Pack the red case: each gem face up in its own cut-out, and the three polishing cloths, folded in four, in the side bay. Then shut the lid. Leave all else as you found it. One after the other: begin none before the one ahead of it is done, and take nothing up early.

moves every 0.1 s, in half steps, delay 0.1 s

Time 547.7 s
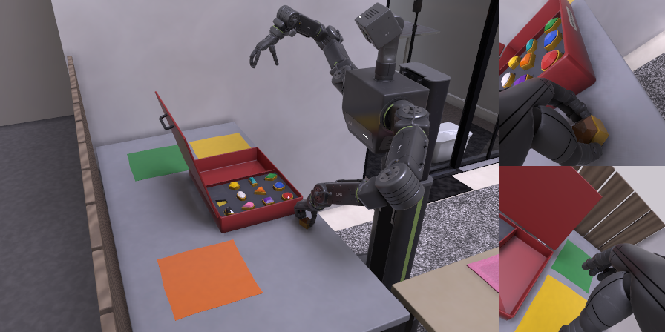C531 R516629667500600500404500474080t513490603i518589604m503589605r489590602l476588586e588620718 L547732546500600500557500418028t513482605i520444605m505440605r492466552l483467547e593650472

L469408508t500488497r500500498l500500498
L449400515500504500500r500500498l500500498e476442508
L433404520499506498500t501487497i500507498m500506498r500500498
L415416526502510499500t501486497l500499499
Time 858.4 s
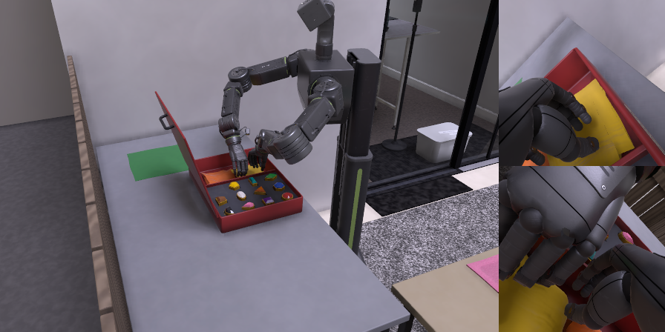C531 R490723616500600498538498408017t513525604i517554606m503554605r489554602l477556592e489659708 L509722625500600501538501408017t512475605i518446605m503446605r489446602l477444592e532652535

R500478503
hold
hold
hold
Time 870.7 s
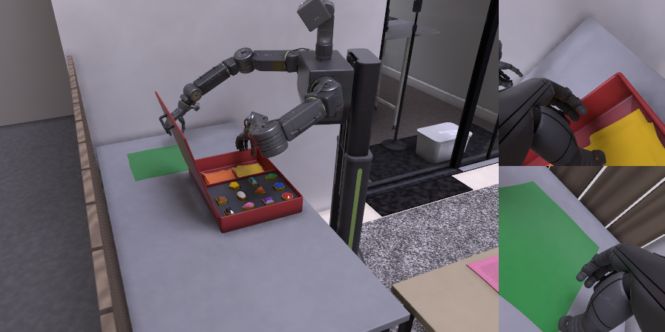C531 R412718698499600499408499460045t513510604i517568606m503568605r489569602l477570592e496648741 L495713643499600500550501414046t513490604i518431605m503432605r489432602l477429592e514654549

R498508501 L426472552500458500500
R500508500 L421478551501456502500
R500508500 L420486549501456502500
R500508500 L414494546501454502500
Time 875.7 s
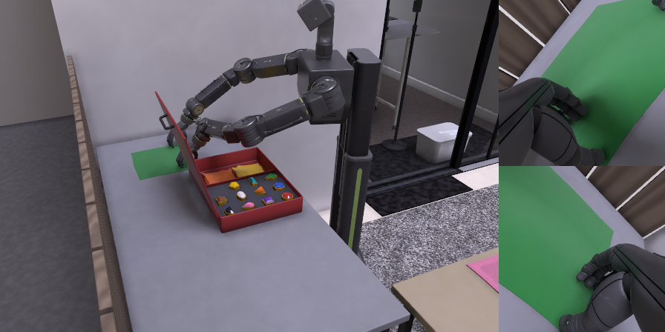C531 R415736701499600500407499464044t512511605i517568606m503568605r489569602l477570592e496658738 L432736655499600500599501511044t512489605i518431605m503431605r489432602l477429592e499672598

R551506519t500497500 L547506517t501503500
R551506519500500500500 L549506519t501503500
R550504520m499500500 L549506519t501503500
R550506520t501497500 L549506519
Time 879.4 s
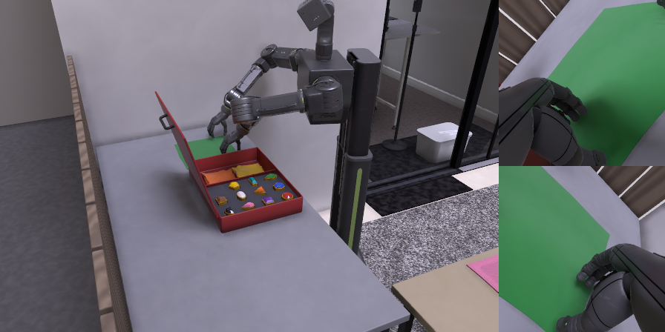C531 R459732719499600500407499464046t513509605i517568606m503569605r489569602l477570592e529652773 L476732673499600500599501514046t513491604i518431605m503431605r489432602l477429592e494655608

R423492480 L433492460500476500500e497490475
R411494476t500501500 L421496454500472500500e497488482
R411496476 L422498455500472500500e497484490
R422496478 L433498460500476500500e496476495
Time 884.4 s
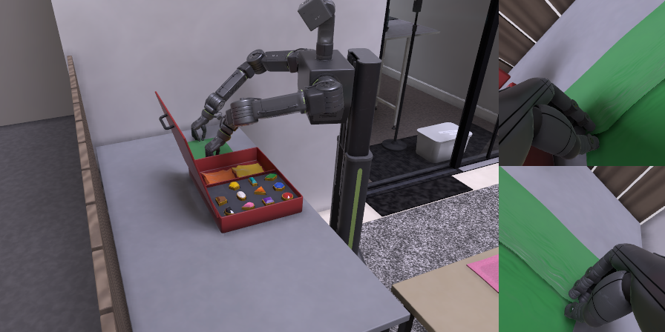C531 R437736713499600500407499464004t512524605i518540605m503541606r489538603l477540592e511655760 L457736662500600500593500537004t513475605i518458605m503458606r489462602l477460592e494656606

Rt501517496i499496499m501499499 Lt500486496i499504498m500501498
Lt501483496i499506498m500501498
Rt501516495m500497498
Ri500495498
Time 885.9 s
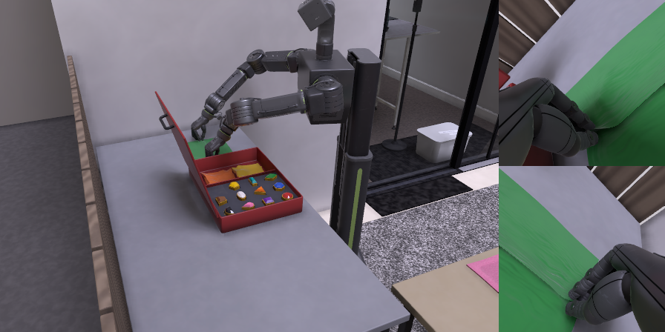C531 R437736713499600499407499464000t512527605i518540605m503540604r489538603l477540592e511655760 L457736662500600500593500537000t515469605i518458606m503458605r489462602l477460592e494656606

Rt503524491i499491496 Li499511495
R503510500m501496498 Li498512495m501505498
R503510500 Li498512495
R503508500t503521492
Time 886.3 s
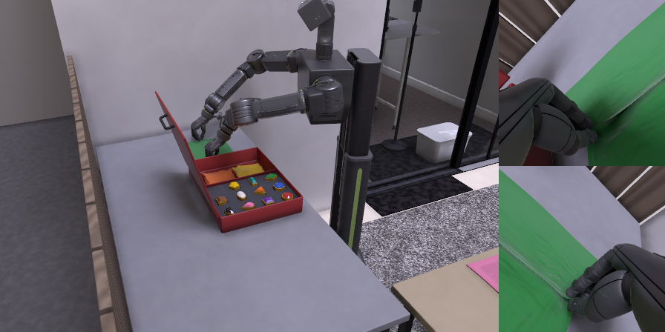C531 R437736713499600499407499464000t512531605i521539605m504541605r489538603l477540592e511655760 L456736662500600500593500537000t514468604i515456606m503459605r489462602l477460592e494656606

R503506500
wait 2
R503502500m500494497 L503500498
R503496500 L503494498
R503488500 L503484498
R503480500 L502476499
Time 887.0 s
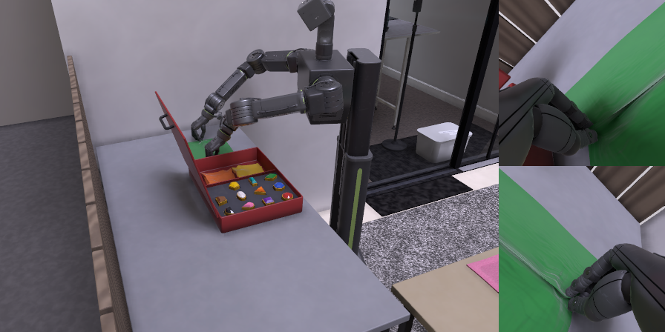C531 R437735713499600500407499464000t512532605i521539605m504542605r489538603l477540592e512655761 L457735662500600500593500537000t514467604i516456606m504460605r489462602l477460592e494656605

R503470500 L503468500m500504498e494468499
R504464499 L504464499e494454505
R504458499 L504458499e494448505
R504456499 L504458499e495446506
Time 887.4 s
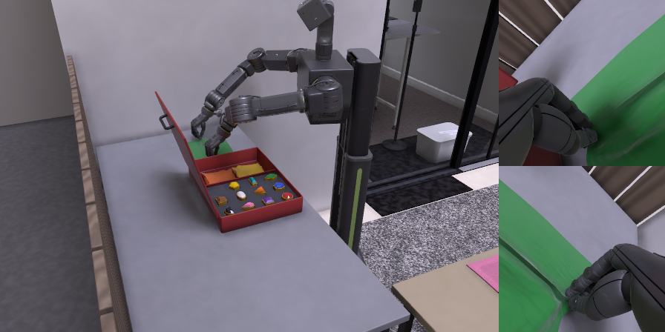C531 R437731714499600500407499464000t512533604i521539605m504542605r489538603l477540592e513652762 L457731662500600500593500537000t514467604i516456606m503461605r489462602l477460592e493650605

R503466498 L504468499e496460505
hold
hold
hold
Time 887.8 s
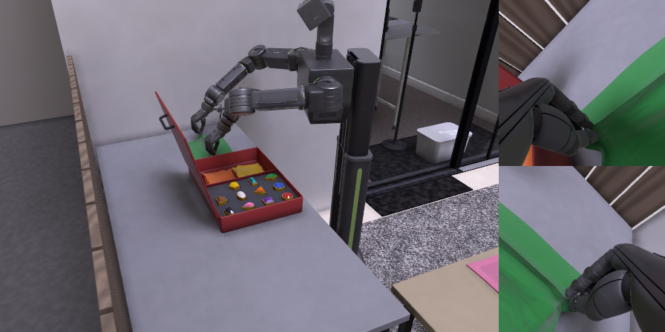C531 R437726714499600500407499464000t512533604i521540605m504542605r489538603l477540592e513650763 L457726662500600500593500537000t514467604i516456606m503461605r489462602l477460592e493645606

hold
R503480498 L503480498501500502500
R504460499 L504462499e496464495
R506444501502500499500e507486510 L504444499e499448496
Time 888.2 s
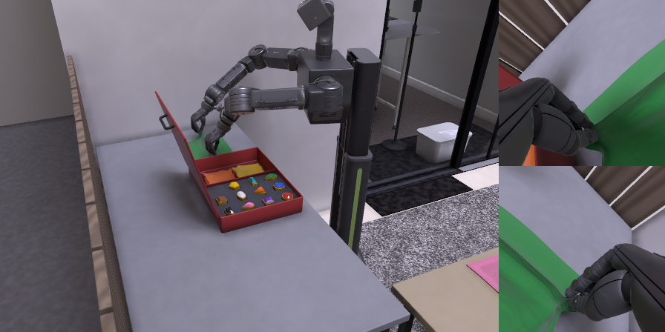C531 R437723714499600499407499464000t512533604i521539605m504542606r489538603l477540592e514649764 L457723662499600500593500537000t514467604i516456606m503461605r489462602l477460592e492644605

R508440501e512472513 L507440500e502438499
R511442502 L507440500500502500500e503438500
R511442502500502500500 L510444500e504442502
R514446502 L510448500e506446501
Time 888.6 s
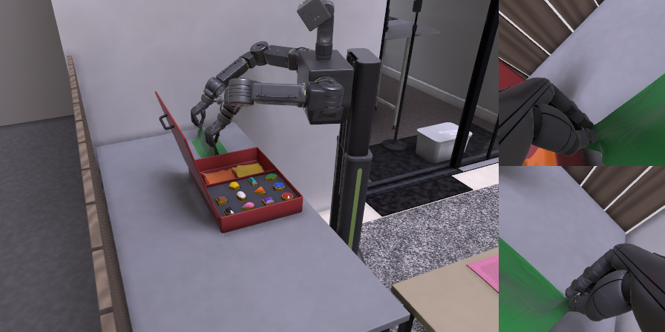C531 R438714714500600500407500464000t512533604i521539605m504542606r489538603l477540592e516645766 L458714662499600500593501536000t514467604i516456606m503461605r489462602l477460592e493634605

R515450504 L511452502500502500500e507448502
R518454504500502500500 L514454502500504500500e508448504
R524458505500504500500 L517456503500506500500
R532458506500506500500 L522458503500508500500e510452500
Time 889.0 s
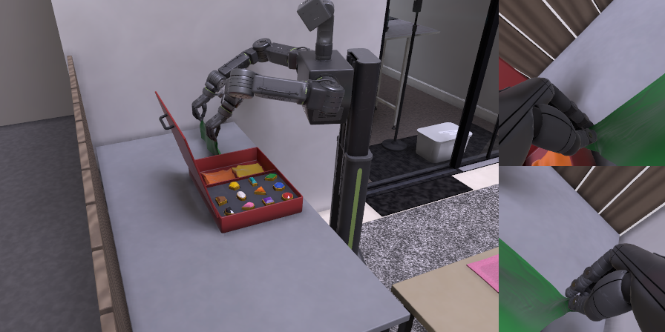C531 R441707715499600500406499465000t512533604i521539605m504542606r489538603l477540592e519642768 L460707663499600500594501534000t514467604i516456606m503461604r489462602l477460592e494627605

R542460509500510500500 L525462504500508500500e510456500
R553462511500512500500 L531464505500510500500e512452503
R559466513500514500500 L534466505500512500500e513454501
R563470515500514500500 L536470506499514498500
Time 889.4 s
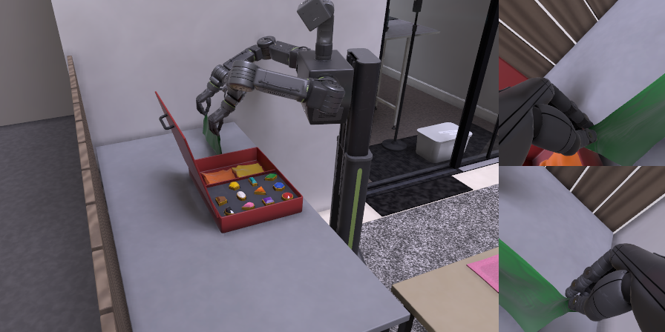C531 R447701717499600500404499470000t512533604i521539605m504542606r489538603l477540592e525641772 L464701664499600500595501530000t514467604i516456606m503461604r489462602l477460592e495620606

R565476514500514500500 L536476506499516498500
R564482513499514498500 L536482506500516500500
R561488512500514497500 L536488506500514500500
R561492512500514497500 L535492507500514500500
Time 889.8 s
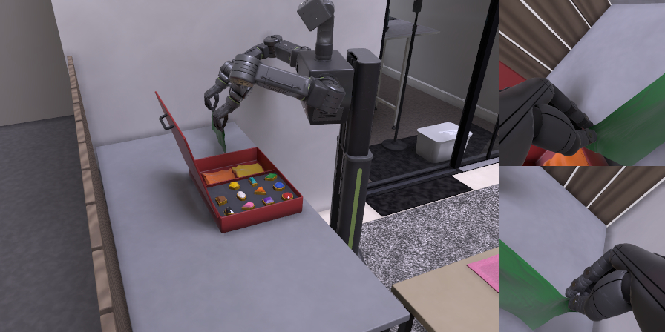C531 R457697719499600500403499478000t512533604i521539605m504542606r489538603l477540592e533641777 L469697665499600500598501522000t514467604i516456606m503461604r489462602l477460592e497616605

R561496512502514499500 L535496507500514500500
R561498512500514500500 L534498505500514500500
R563498511500514500500 L534498505500514500500
R563498511500516500500 L534500505500516500500
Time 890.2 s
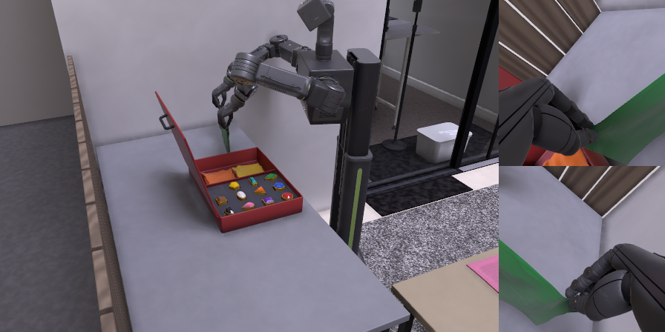C531 R466697721499600500401499485000t512533604i521540605m504542606r489538603l477540592e541641779 L474697666499600500599501515000t514467604i516456606m503461604r489462602l477460592e497615604

R562500509500514500500 L532500506500514500500e504488502
R545500507502512499500 L525500504500512500500
R527500503 L517500503
hold
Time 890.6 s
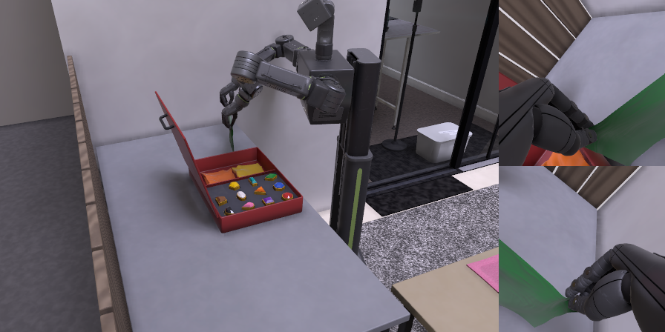C531 R473696723499600500400499492000t512533604i521540605m504542606r489538603l477540592e546642781 L478696667499600500600501508000t514467604i516456606m503461604r489462602l477460592e497613605

hold
hold
hold
hold
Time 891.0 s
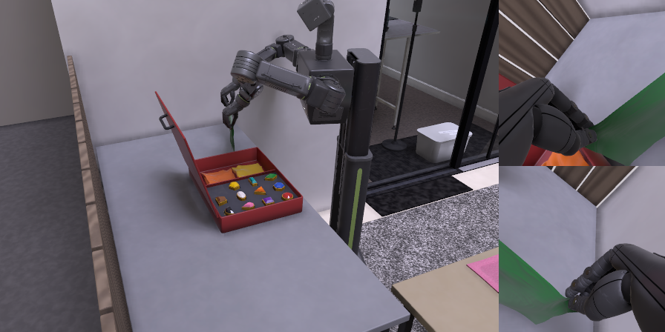C531 R474696723500600501400500492000t512533604i521540605m504542606r489538603l477540592e547642781 L478696667499600500600501507000t514467604i516456606m503461604r489462602l477460592e498613605

hold
hold
hold
hold
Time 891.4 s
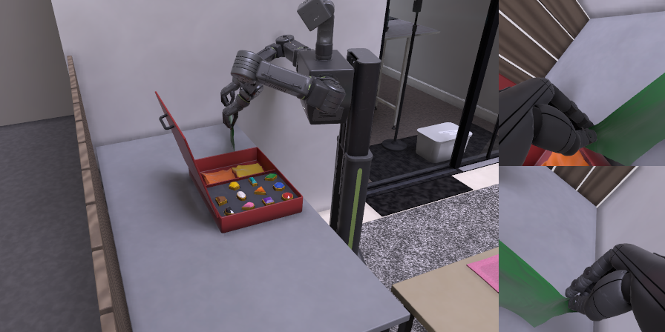C531 R474696723500600501400500492000t512533604i521540605m504542606r489538603l477540592e546642781 L478696667499600500600501507000t514467604i516456606m503461604r489462602l477460592e497613605

hold
hold
hold
hold
hold
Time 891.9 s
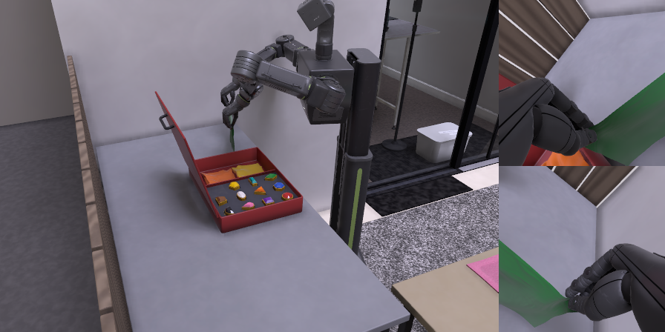C531 R474696723500600501400500492000t512533604i521540605m504542606r489538603l477540592e546642781 L478696667499600500600501507000t514467604i516456606m503461604r489462602l477460592e497613605

R500514500498500501500 L499514498
R497526500 L496526498
R494536499 L492538499
R489540498 L489540498e488534501
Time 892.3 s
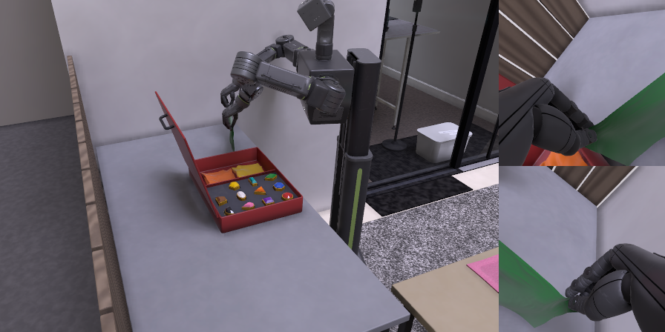C531 R473699723499600500400499492000t512533604i521540605m504542606r489538603l477540592e546642781 L477699667499600500600501508000t514467604i516456606m503461604r489462602l477460592e497615605

R485540496 L483540497e489536498
R479538495 L480536497500500500500
R473536497 L474536495
R466532495 L466534495e491534494
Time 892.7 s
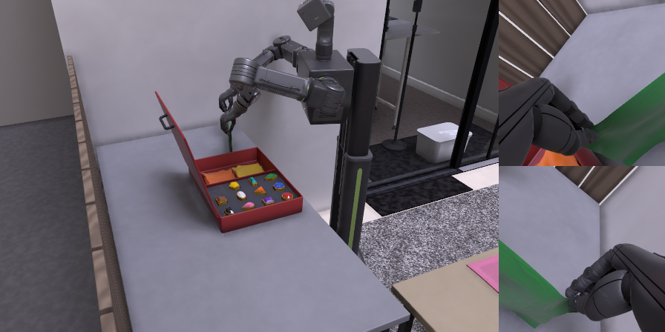C531 R470705722499600500400499492000t512533604i521539605m504542606r489538603l477540592e542643780 L474705667499600500600501508000t514467604i516456606m503461604r489462602l477460592e495620605

R460532497 L461534494e490538490
R456532495 L455532493
R454532494500500503500 L452532493
R452530493e454500482 L451530494500500503500
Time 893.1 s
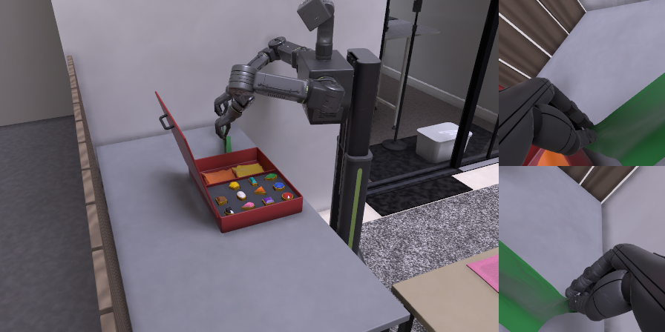C531 R463710722500600500400500492000t512533604i521540605m504542606r489538603l477540592e536644778 L468710667500600500600500508000t514467604i516456606m503461604r489462602l477460592e494626604

R452530493 L451532494
R452532493 L454532494e494540495
R454534494 L455534493e493550490
R456536495500500503500 L458536494502500503500e494548489
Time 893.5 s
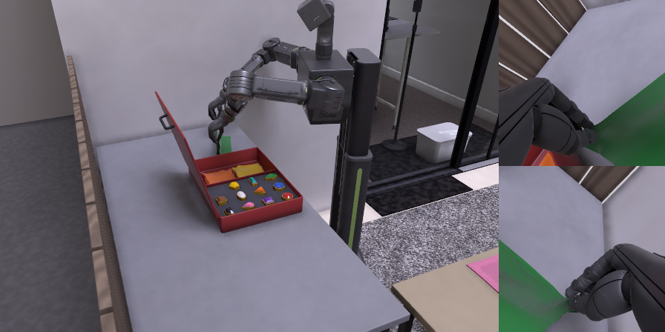C531 R456715721499600499400499492000t512533604i521539605m504542606r489538603l477540592e529645774 L460715666499600499600501507000t514467604i516456606m503461604r489462602l477460592e493632604

R459536495 L458538494e496552491
R459536495 L459538495e496558491
R459538495e474510485 L459538495500500503500e498556494
R459538495502500503500 L461540494e501556494
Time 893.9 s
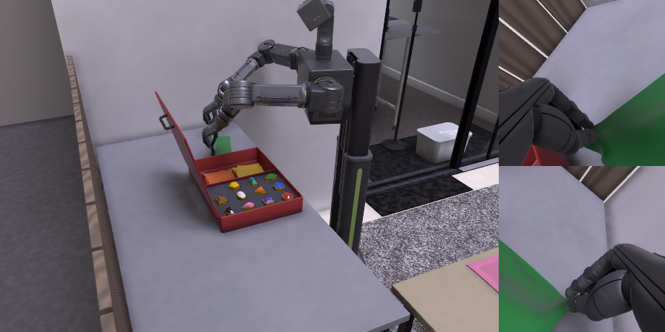C531 R449720721498600499400498492000t512533604i521539605m504542606r489538603l477540592e523647771 L453720666498600500600502508000t514467604i516456606m503461604r489462602l477460592e492640602

R461540494 L461542494e502558499
R461540494 L464542494e502554503
R462542496500500503500 L462544496501500504500e505548504
R462542496 L462542496e506552505
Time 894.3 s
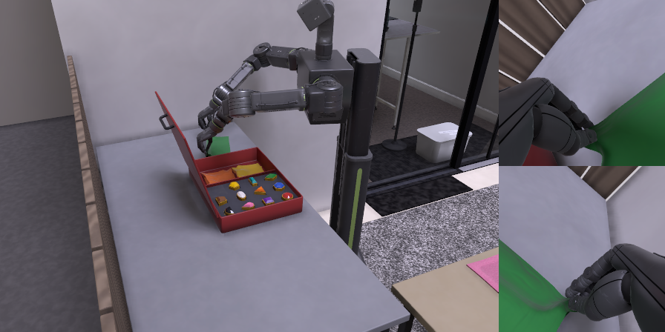C531 R443726720497600500400497492000t512533604i521539605m504542606r489538603l477540592e518650767 L447726665498600500600502508000t514467604i516456606m503461604r489462602l477460592e493648603

R462542496500500503500 L461544494e508554507
R464542494 L464542494e509550508
R475530496 L474532495
R486518498
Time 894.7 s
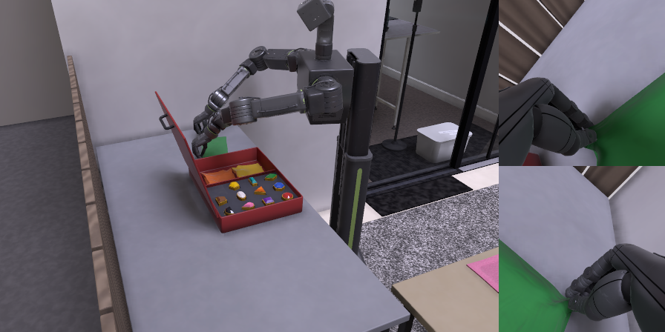C531 R437732720497600499400497492000t512533604i521539605m504542606r489538603l477540592e514653763 L441732665496600500600504508000t514467604i516456606m503461604r489462602l477460592e494656604

hold
hold
hold
hold
hold
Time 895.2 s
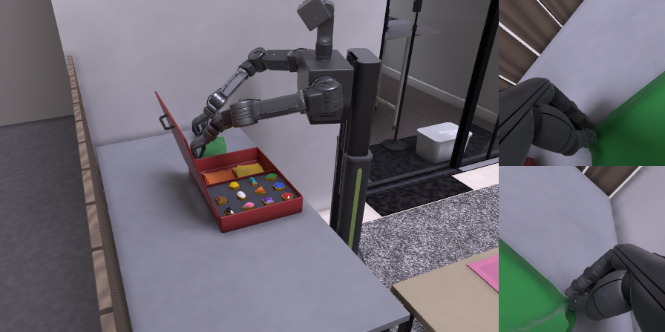C531 R436733720496600499400496492000t512533604i521539605m504542606r489538603l477540592e513653762 L440733664496600500600504508000t514467604i516456606m503461604r489462602l477460592e494657604

R502502499t502515494i496494497m499496498r500502500l499502500 L502502499t500486494i500511496m500501499r500498500l499498500
R502504499500500503500t501502498i497503500m499506500r499512501l497511501 L502504499t499498499i501498500m500491501r499490501l498492501
Rt501488500i498517501m499517500r499521501l498520501 L500504500500500503500t499512500i501486500m500483501r500478501l499480501
R499504498t501482500i499522501m500521500r500518500l500520500 L499506498t499517501i501482500m500481501r500481500l500478500
R499504498500500503500t501483501i499518500m500514500r501510499 Lt499516501i501483499r501489499l501486499
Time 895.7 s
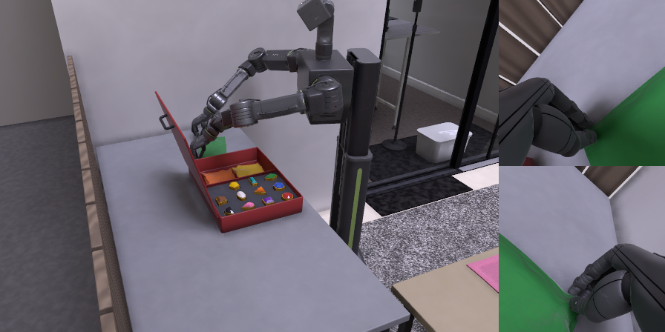C531 R436734720495600499400495492011t513528604i519550606m503553606r488554603l475555593e513654762 L440734665495600500600505508011t513472604i517449607m503449605r488447603l475446593e494657605

R499506498r501507499l501507499 L500506497500500503500i500491499m500491500r501493499l501494499
Rt500497500l501504499 Ll501497499
hold
hold
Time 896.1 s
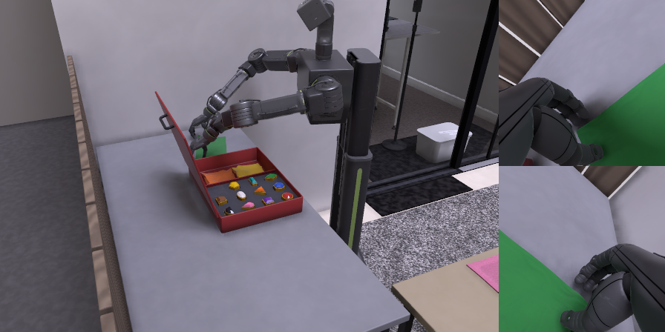C531 R436734720494600499400494492035t513515604i518563605m503563605r489563602l476565592e513655762 L440734664494600499600506508035t513485605i517437606m503437605r490437602l476436592e494658605

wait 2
R503502498 L502502499
R502506499 L502504499
R502508499 L502506499
L502508499
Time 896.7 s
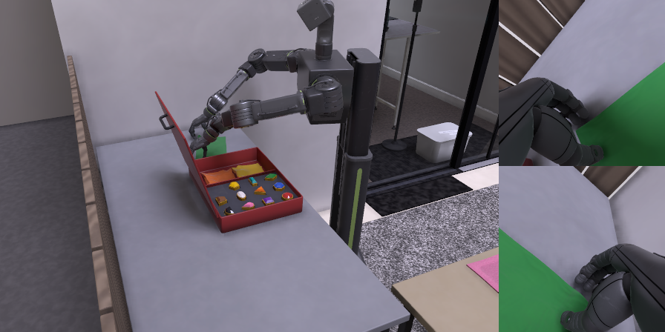C531 R436735720494600499400494492035t513515604i518563605m503563605r489563602l476566592e513655762 L440735664494600499600506508036t513485605i517437606m503437605r490437602l477435592e494658605

hold
R503504498 L502506499
hold
R500504497
R500504497
hold
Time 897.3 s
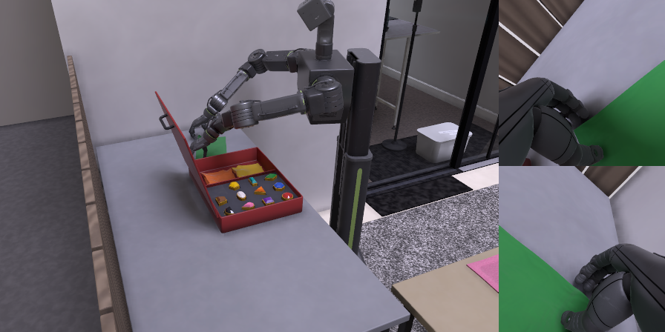C531 R436735720494600499400494492035t512516604i518563605m503563605r489563602l476566592e513655762 L440735665494600499600506508035t512485605i517437606m503437605r490437602l477435592e494658605

R502504499
Rt501500501
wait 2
R497504500t501499500 L496504498
R490504500 L490504497t501500499
R483502497 L483502497
R478502497t501500500 L478502497
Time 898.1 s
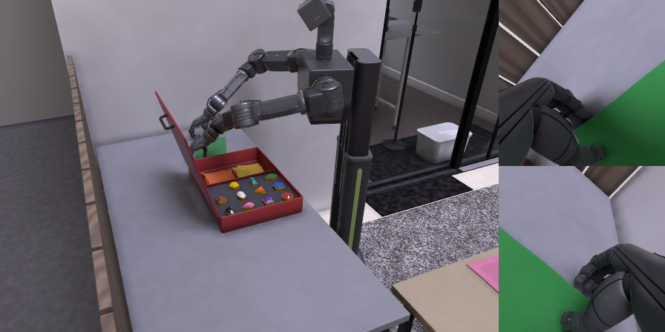C531 R435735720495600499400494492036t512514605i518563605m503563605r489563602l476566592e512655761 L439735664494600499600506508036t513485604i517437606m503437605r490437602l477435592e495659605

R478502497t501501500 L476500498
R476500498t501502500 L476500498
R476500498t501502500 L476500498
R476500498 L478502497t500499501
